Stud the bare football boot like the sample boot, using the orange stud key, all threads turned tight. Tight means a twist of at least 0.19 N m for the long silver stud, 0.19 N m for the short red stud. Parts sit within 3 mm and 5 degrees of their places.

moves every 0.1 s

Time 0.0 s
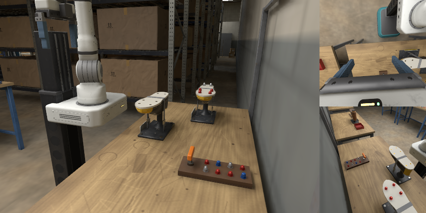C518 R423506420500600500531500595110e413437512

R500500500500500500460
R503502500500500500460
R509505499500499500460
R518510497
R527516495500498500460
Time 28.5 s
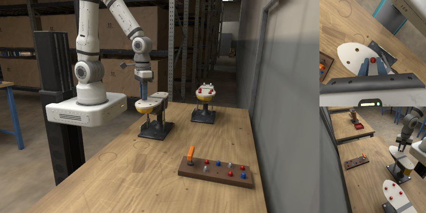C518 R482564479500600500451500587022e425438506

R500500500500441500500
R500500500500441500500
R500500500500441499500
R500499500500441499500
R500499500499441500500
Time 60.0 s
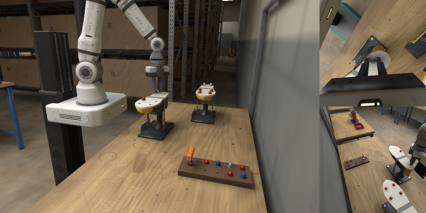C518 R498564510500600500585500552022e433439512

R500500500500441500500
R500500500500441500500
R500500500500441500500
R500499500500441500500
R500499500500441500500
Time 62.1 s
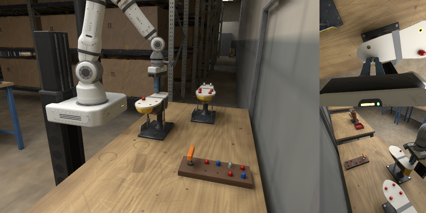C518 R498564510500600500449500414013e433439512

R499500500500509500500
R499500500500531500500
R499500500500550500500
R499500500500558500500
R499500499500559500500
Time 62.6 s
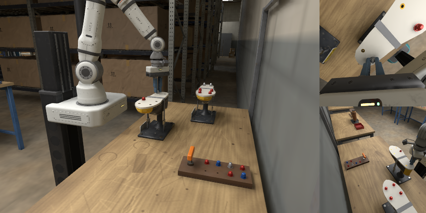C518 R498564511500600500408500460013e433439512

R499500499500559500500
R499500499500560500500
R499500499500560500500
R499500499500559500500
R499500499500559500500
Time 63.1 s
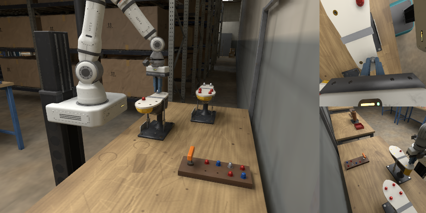C518 R498564510501600500422501563013e433439512

R499500499500559500500
R498500499501559500500
R498500500501560500500
R498500500500560501500
R498500500500559501500
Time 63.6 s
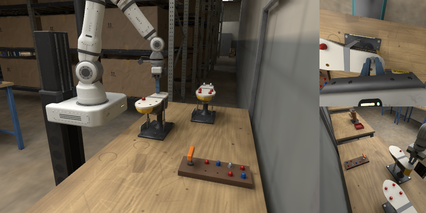C518 R498564510501600500509500600013e433439512

R498500500501559501500
R498500500501559501500
R498500500501559500500
R498500500500560500500
R499500500500560501500
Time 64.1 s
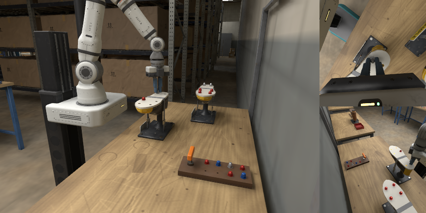C518 R498564510501600500596500527013e433439512

R499500500500559501500
R499500500500559500500
R499500500500559500500
R499500500501559500500
R499500500500550500500
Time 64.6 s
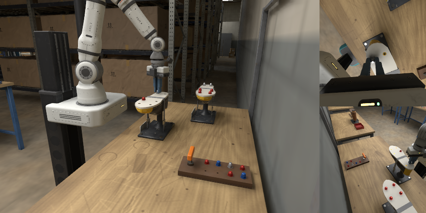C518 R498564510500600500569500427013e433439512

R499500500500528500500
hold
hold
R499500500500500500510
R499500500500500500509
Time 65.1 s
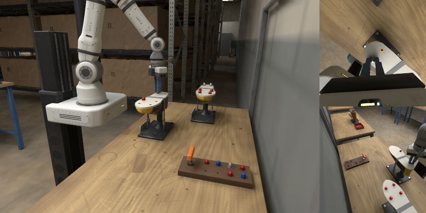C518 R498564510500600500548500412015e433439512

R500500500
hold
hold
R500497500
R500493500
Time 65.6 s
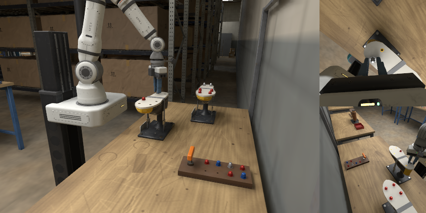C518 R498564510500600500548500413022e433439512

R500487500
R500482499500499500507
R506482491500491500500
R513486479500480500500
R522492464500473501500
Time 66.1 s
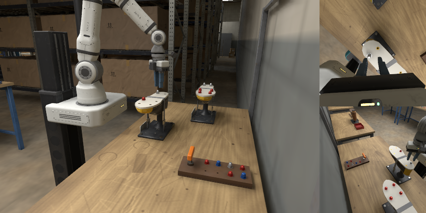C518 R501556506500600500561500420029e429438511

R529498453500469500500
R532503448500467500500
R533505446499465500500
R533508445499464500500
R533511446499463499500
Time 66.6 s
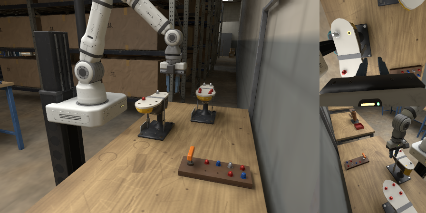C518 R517557479499600500595501470029e446443502

R532515447499461499500
R532518447499460500500
R532520447499460500500
R532521448500460500500
R531521449500460499500
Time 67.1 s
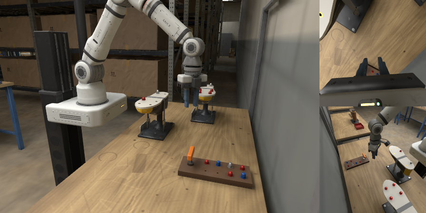C518 R534566451499600500591500541029e466456486

R532522449499460499500
R532522448499460499500
R532522449499461500500
R532522449499462500500
R532522450499464499500
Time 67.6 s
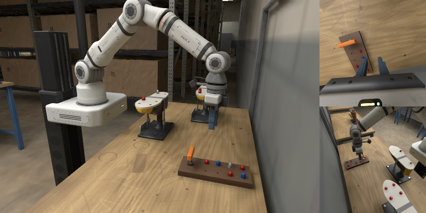C518 R551578424500600500541500591029e481478469

R528523455500466499500
R523524462500467499500
R516521475499469499500
R509517487499472500500
R504509495499482500500
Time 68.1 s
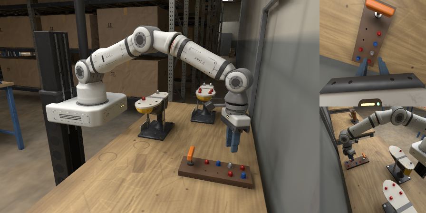C518 R561589407500600500484500599029e490501458

R501504499
hold
hold
R501504500
R501509500
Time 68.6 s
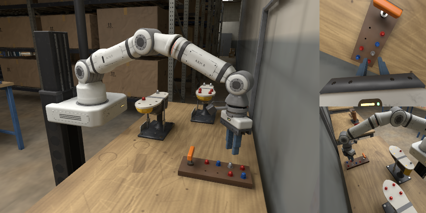C518 R562591406500600500478500598029e490503458

R501516500
R500520500
R500524501
R500523501
R500518500
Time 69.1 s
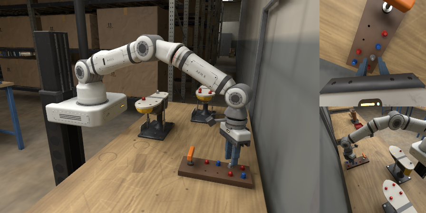C518 R562600406500600500478500598029e492508457

R500511500
R500505500
hold
hold
R500499500500500500471
hold
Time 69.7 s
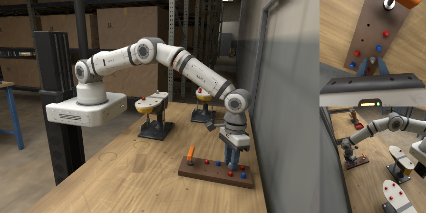C518 R562605406500600500478500598029e492510456

hold
hold
hold
hold
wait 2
R500495500
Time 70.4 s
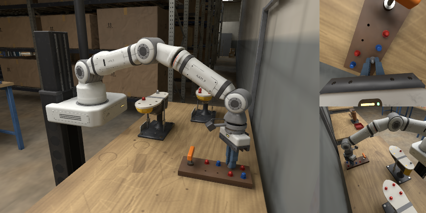C518 R562605406500600500478500598013e492510456

R500490500
R499483500
R498478502500499499500
R494474510500495500500
R488472521500490500500
